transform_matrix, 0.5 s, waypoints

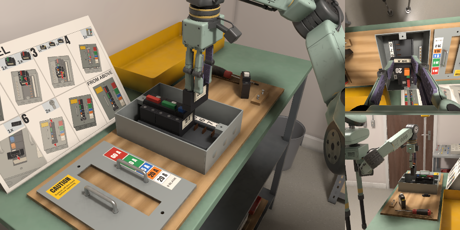R 582 -7 191, 0 -1 -100, 15 99 -1, 41. Base. Camera 300 608 548, 42 -71 -56, -86 -50 0
matrix: -0.989 0.147 -0.002 0.582 0.147 0.989 -0.005 -0.007 0.002 -0.006 -1.000 0.191; gripper: 0.041
base: 0.000 0.000 0.000

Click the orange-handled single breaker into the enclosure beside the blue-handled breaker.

matrix: -0.998 0.065 -0.001 0.581 0.065 0.998 0.003 -0.002 0.001 0.003 -1.000 0.183; gripper: 0.032
